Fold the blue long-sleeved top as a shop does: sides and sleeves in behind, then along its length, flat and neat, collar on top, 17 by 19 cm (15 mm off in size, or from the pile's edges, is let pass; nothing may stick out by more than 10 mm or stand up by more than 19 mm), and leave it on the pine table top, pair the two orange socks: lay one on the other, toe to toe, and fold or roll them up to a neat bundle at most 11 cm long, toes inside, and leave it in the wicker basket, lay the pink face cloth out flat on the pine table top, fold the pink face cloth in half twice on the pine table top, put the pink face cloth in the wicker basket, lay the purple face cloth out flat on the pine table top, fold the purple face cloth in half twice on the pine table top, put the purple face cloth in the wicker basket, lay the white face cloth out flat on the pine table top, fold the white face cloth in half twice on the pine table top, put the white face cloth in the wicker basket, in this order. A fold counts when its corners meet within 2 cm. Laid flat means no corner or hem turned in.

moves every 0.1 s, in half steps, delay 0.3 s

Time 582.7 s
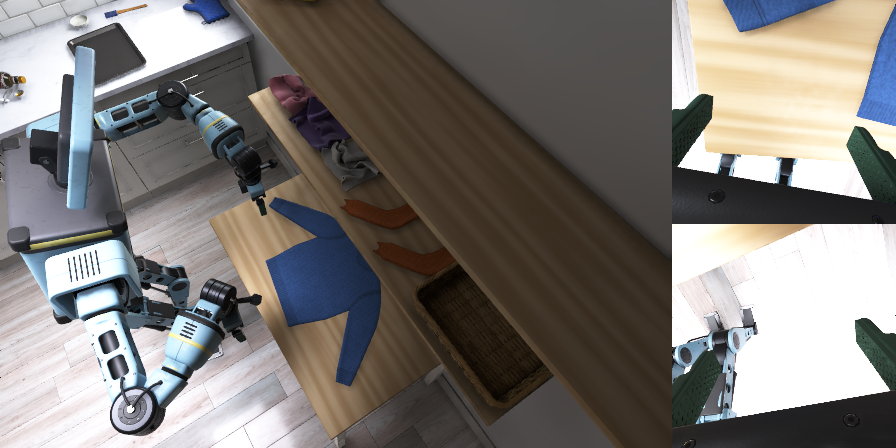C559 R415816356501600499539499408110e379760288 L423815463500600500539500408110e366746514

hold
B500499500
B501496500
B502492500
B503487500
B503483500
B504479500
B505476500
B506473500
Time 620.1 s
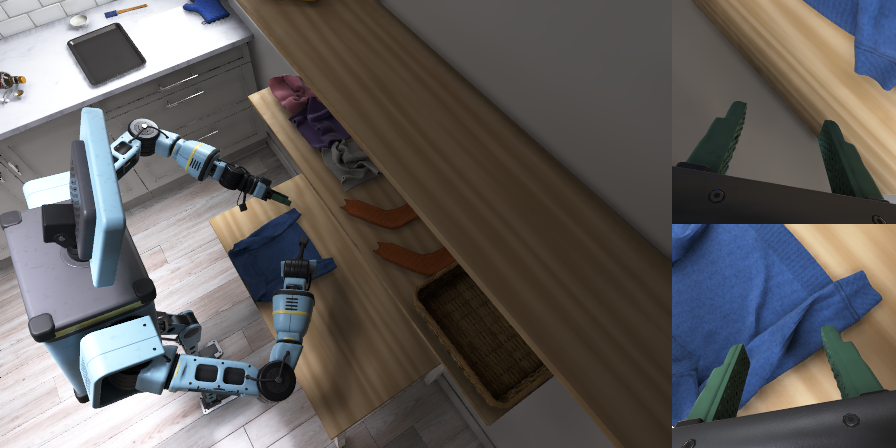C559 R462833409499588547600500502060e450784307 L449828470585550484471570565060e332772499

L487524492446462527500
L485524489448464528500e502508496
L485518486450466527500e502506496
L485518483452468525500
L486516481456472525500
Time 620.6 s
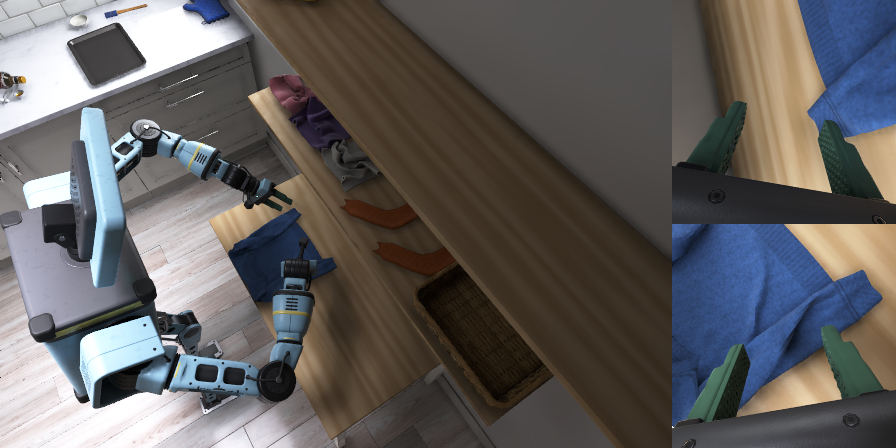C559 R462833408499588547600500502060e450784307 L446835470576563483437577504060e334772498

L486512481458474523500
L487508482462474523500e506498498
L487506482468478524500e509494499
L489502485472482523500e509494499
L489502488477486522500e509496499
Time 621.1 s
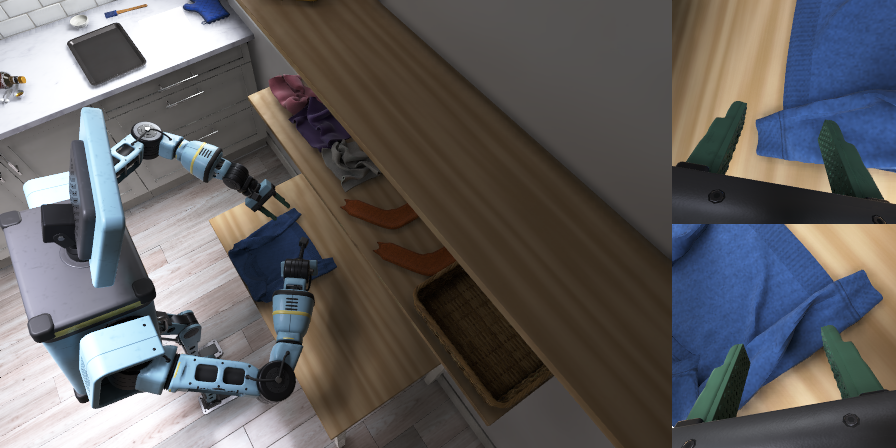C559 R462833409499588547600500503060e450784307 L442840465566570474427551455060e335774497

L490498490483490520500e509494499
L490496490486494518500e509492499
L490494493489496515500
L491494494491496514500
L492496493491496511500
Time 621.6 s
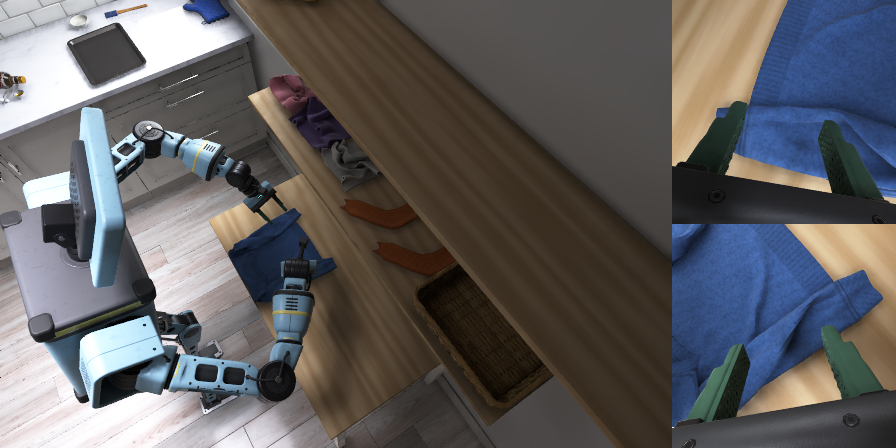C559 R462833409499588547600500503060e450784307 L439840461556575466428525436060e337772497

L495496494494498509500
L496498495496500505500
L499498498497500502500
hold
hold
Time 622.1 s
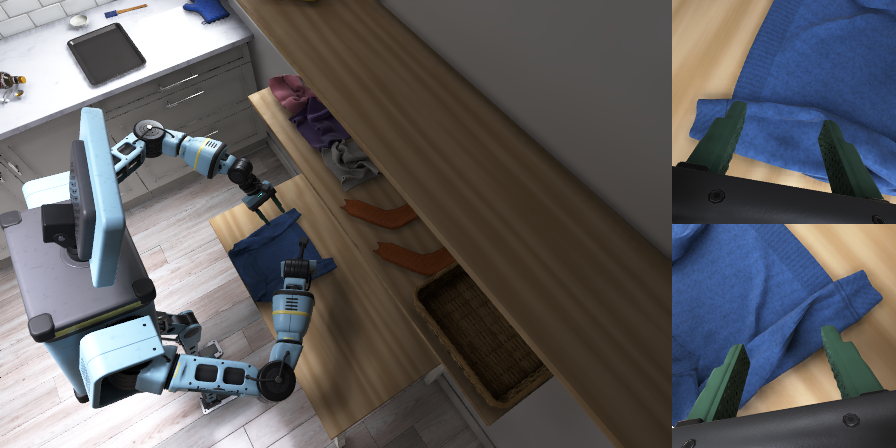C559 R462833409499588547600500502060e450784307 L437838459548579461428510432060e338771497

R501504504500498500494 L504502499501502502496
R511520529496486498500 L526512496506504508500
R520538555492474499489 L550524493512508513495
R523544565490470497500 L559530492513512515500e587502449
R522542561490470497494 L555528494513512515495
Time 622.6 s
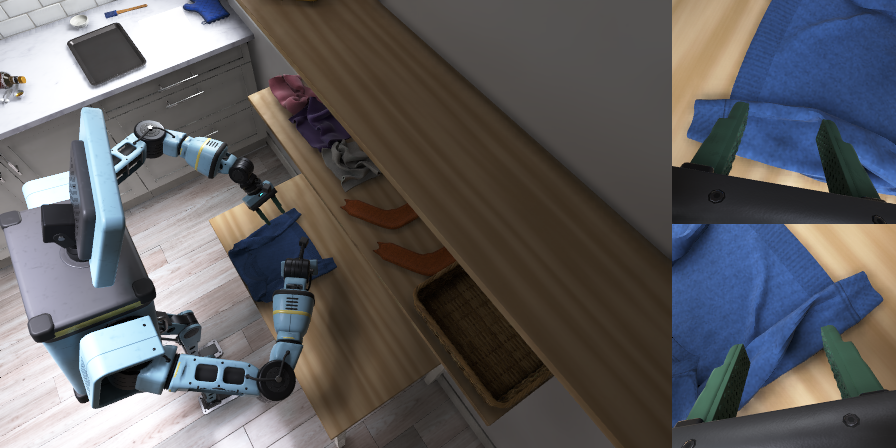C559 R462834409498588547600500504054e450784307 L437839459546580460427508432056e339771496

R518538551489470495500 L545524494515510517500
R513534542489470495494 L536524496515510517496
R511534532489470495500 L528526497515510517500
R509532523492472496497 L520526497513510515500
R507528512495478496500 L512522499511508512500
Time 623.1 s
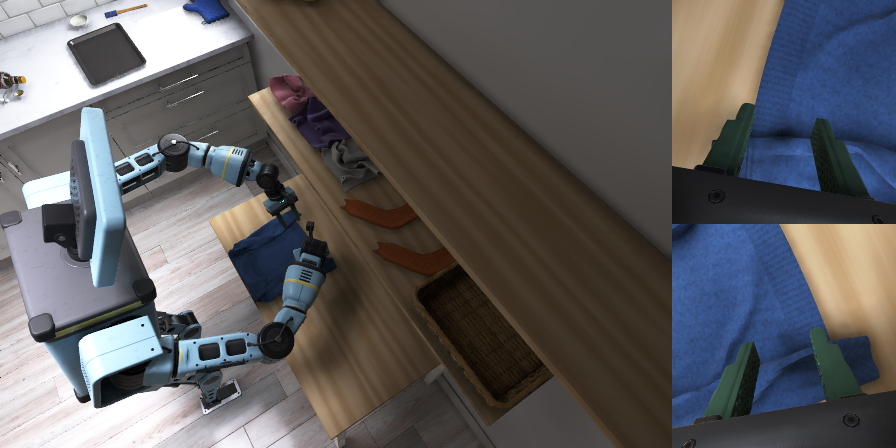C559 R468845425488593536594499533037e447786332 L451846457529590466419504441042e360773483

R502526503495484496500 L503520500509504509500
R500522500496492498500 L498520501
R500520500 L498520501501502502497
R500520500 L501520502
R500516500 L502518499
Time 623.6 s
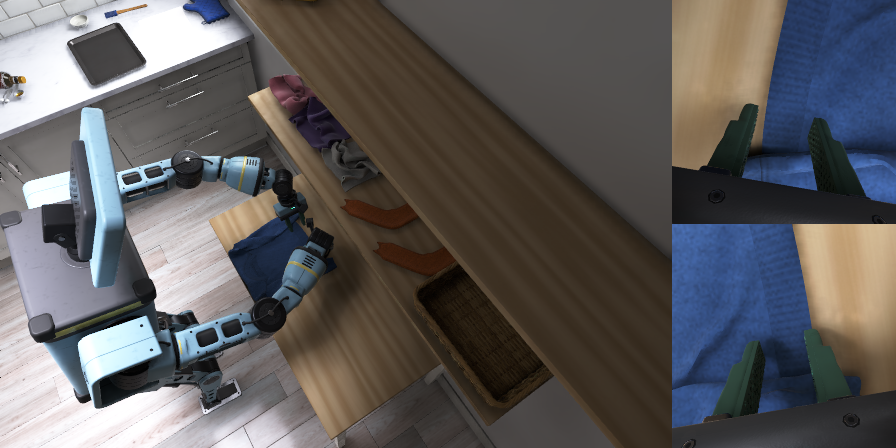C559 R469853429484595527585500552034e441785349 L455853456516595474415500447042e372776468

hold
R500504500
R500504500
hold
hold
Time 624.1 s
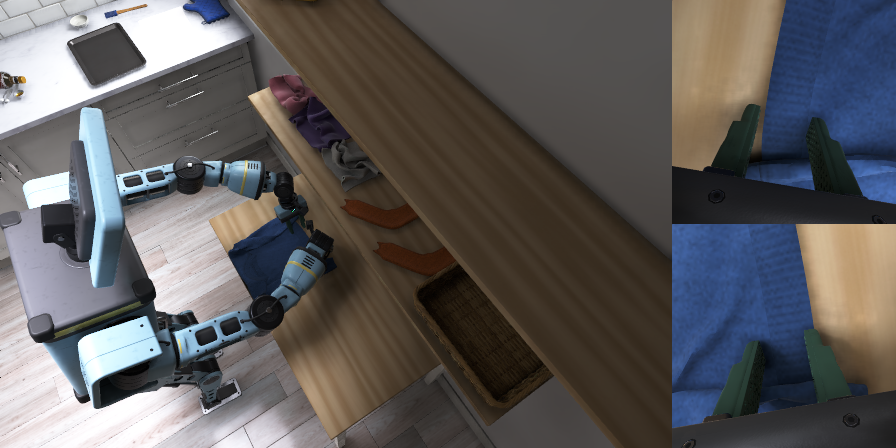C559 R469857429484595526585500552034e440787351 L455856457516595474415500448039e374778464

hold
R500502500500500500495 L500506500500500500494
hold
hold
hold
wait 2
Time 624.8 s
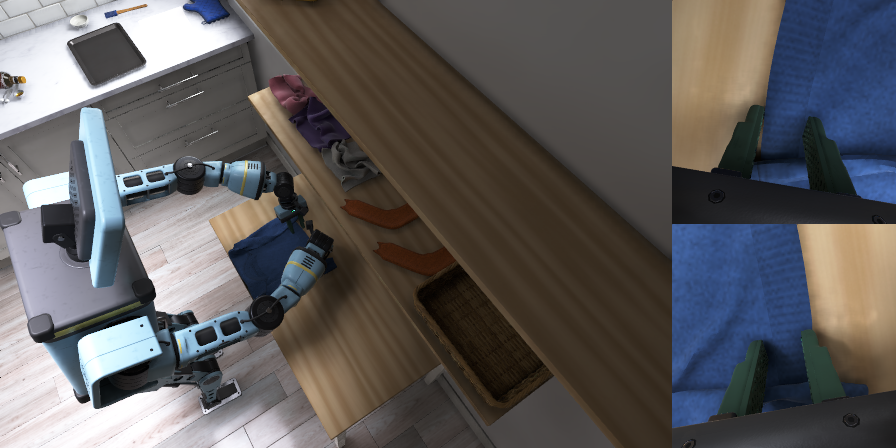C559 R469857429484595526585500552029e440787350 L455856457515595473415499448033e374778464

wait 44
R500504500500500500494 L501506502500498497493
hold
L500506500500500500500
hold
R503504500500500500494 L501506502500500500494
hold
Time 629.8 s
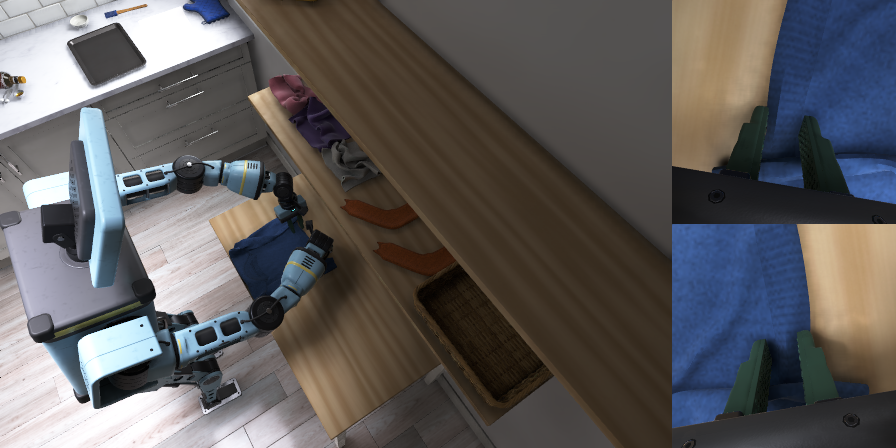C559 R469857429484595526585500552023e440787350 L455856457516595473415500447027e373778465

L498506501502500499497
hold
L501506502500500500500
hold
R500504500500500500494 L500506503500500500495
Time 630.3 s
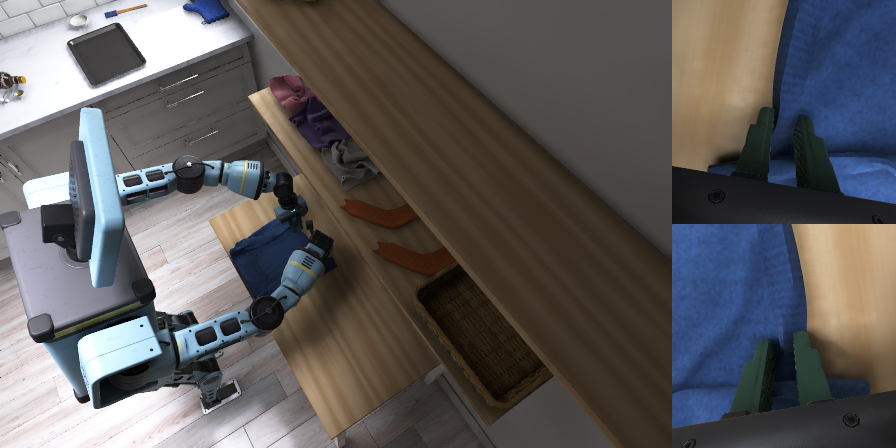C559 R469857429484595527585500552017e440787350 L455856456516595474415500448018e373778465

hold
hold
hold
R502504499498500501497 L501506502500500500495
R502504499498500501497
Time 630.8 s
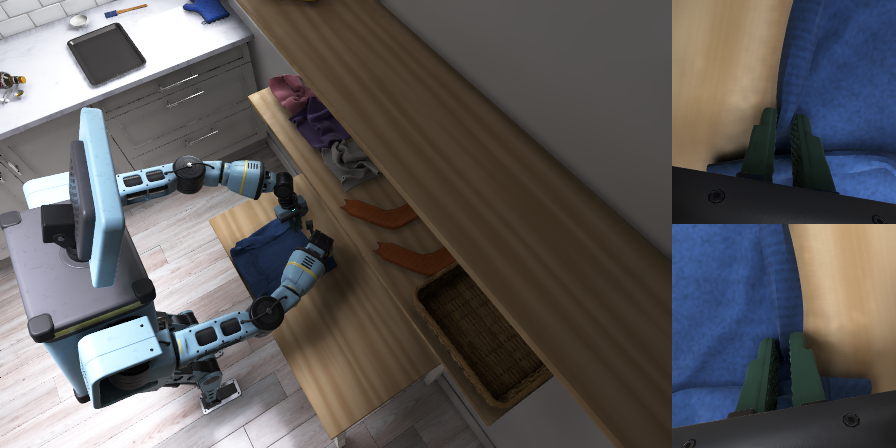C559 R469857429484595527585500552011e440787350 L455856456516595473415500448014e373778465

R501504502500500500497
hold
hold
R500504500500500500504
R500504500500500500495 L498506501500498500495
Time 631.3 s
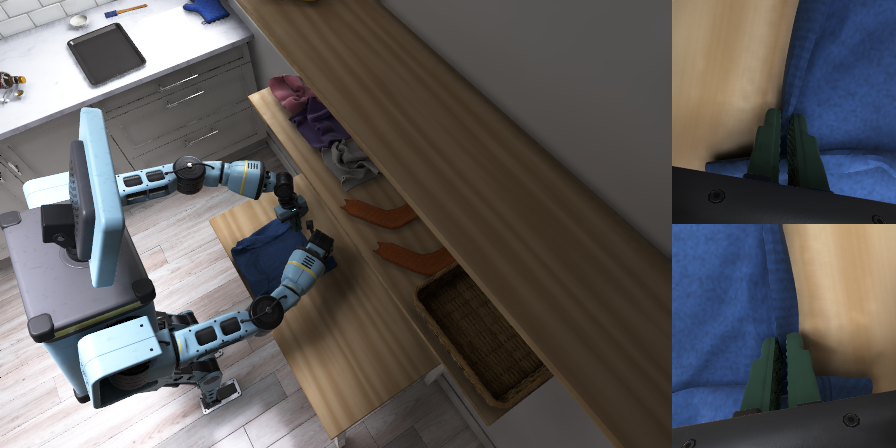C559 R469857429484595526585500552004e440787351 L455856457516595473415500448008e374779465

hold
hold
L501506502
hold
hold
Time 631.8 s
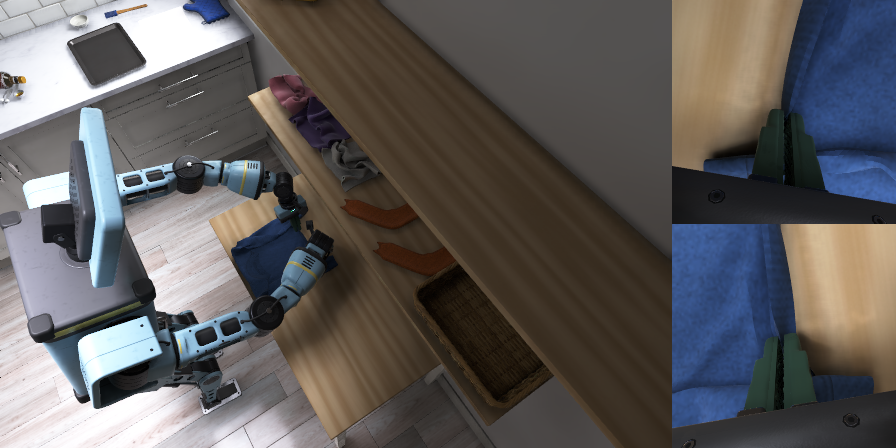C559 R469857429484595527585500552003e440787350 L455856456516595473415500447003e373778465

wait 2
R509494506504500492500 L510498507506500491500
R519488513510500483500 L519490513510500483500
R526486516513500481500 L525488517513500481500
R527492517513500481500 L527492517513500481500
R529498516513500481500 L529496516512500479500e498490507
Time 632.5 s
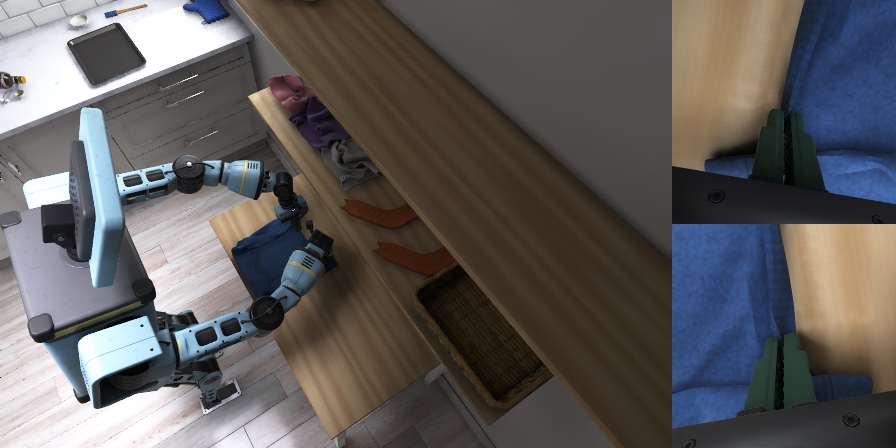C559 R470856430486595528585497552003e440787349 L456856457518595475415503447003e373778466

R529500519511500482500 L530498518512500479500e499494506
R531498519510502480500 L533500521513500481500
R533502521512502479500e501498502 L533504521511500482500
R535500521513500481500 L535500521510500480500
R536500523513500481500 L535500521512500479500
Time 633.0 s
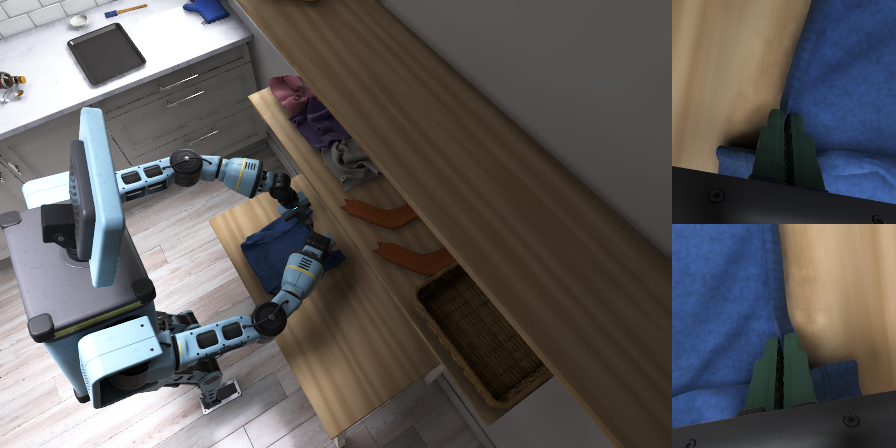C559 R478854434503592539583476551003e442787346 L463854462536592486418525449003e371775470

R538502525512500479500 L538502522513500481500
R538502522510500480500 L538500525511500482500
R524500512506500488500 L523502515506500488500
L508502504504500495500
R500500500
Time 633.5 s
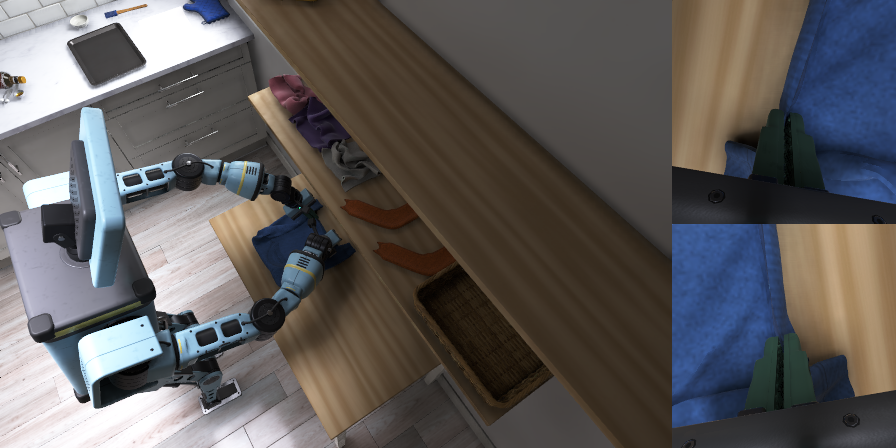C559 R487854441520585549576455547003e440787349 L473854468552585496424545453003e372778466

hold
hold
hold
R500502500
hold
R501502502
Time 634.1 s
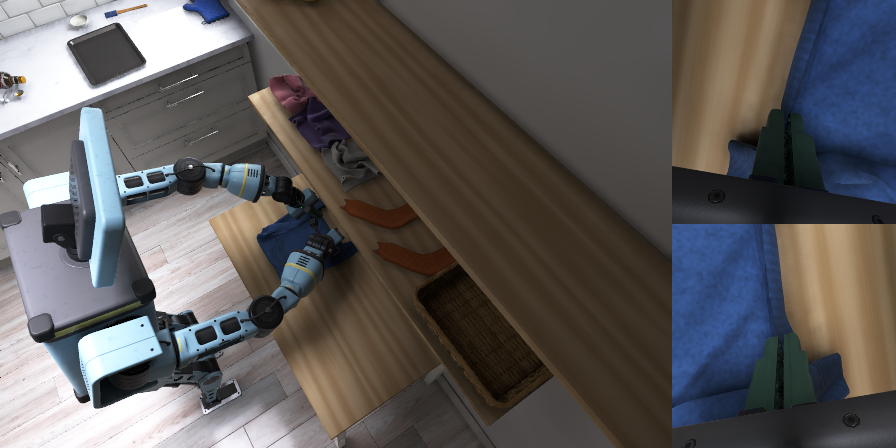C559 R490854442524583551574450546003e439788350 L476854470557582499426550455003e373780464

hold
hold
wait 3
R504500502500500500510 L505498504500500500510
R508498504500500500519 L509496506500500500518
R509494506 L510494503
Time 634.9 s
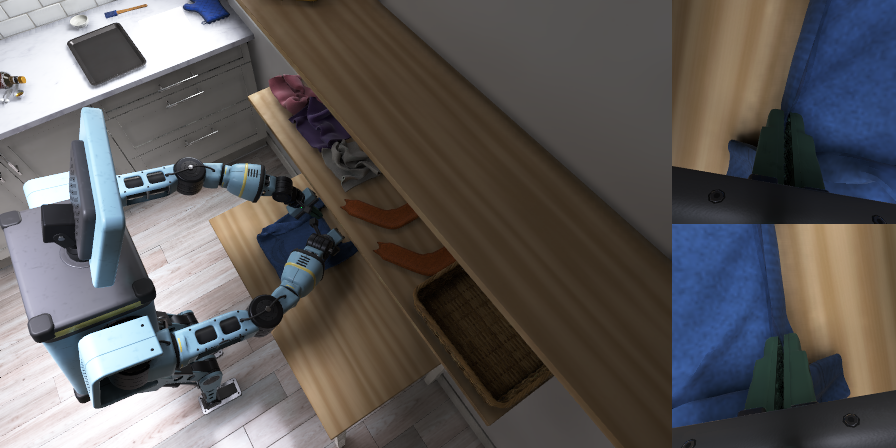C559 R490854442524583551574450546003e439788351 L476854470557582499426550455003e373780464

R507488502502500499514 L506492501500500500512
R501476502 L501478502
R499462498500502500509 L498462501500500500509
R498456497500506503500 L497454500498496501500e494460532
R494458495498510507504 L490458497494490505505e496458528
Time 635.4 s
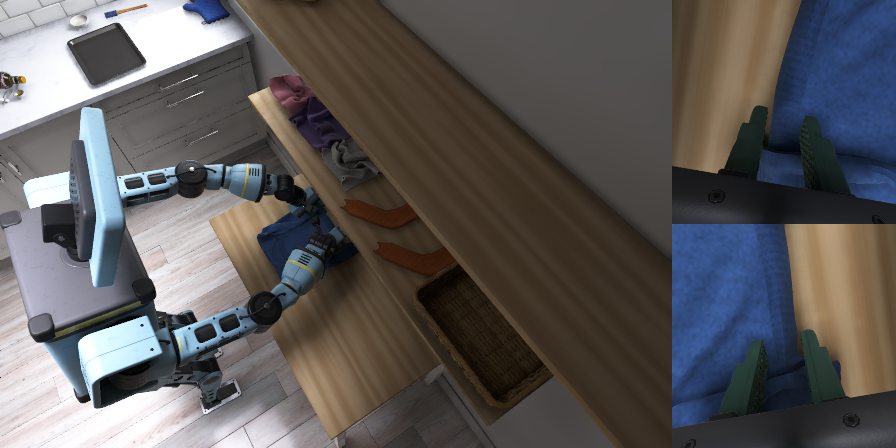C559 R492853443524582551574450546033e438787353 L478853470557582499426550455033e375780462

R489464488497518512500 L484464495490480507500
R487468482497526517505 L476470495487472509504
R481476474499530518500 L467476492485470511500
R476476470497532517504 L460476492485468511505
R471476467496532518500e516486468 L453476490485468511500
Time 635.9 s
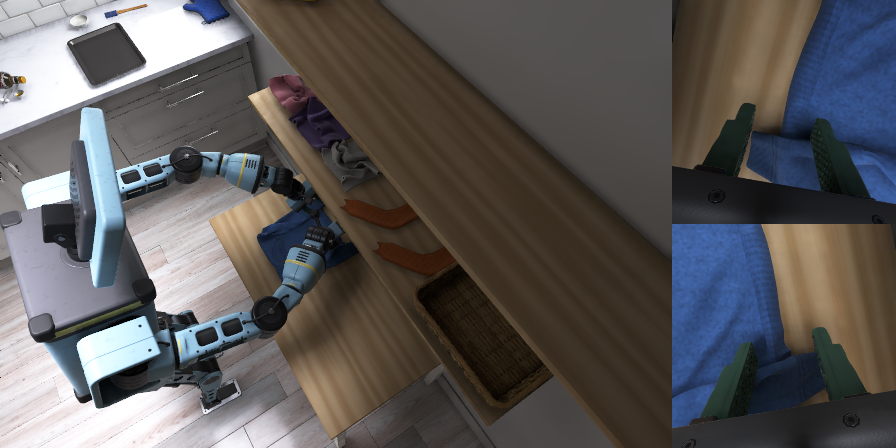C559 R491843443525584549578453541046e443782347 L476843470555583499428547449047e373770470

R467480465497530520505e516486468 L448480486487468512504
R463482460497530520500 L445482486487468512500
R462484458496530518505 L443482482484468512505e477464526
R461484459496530518500 L443482480484468512500
R457484462497532520504 L443484480485470511504
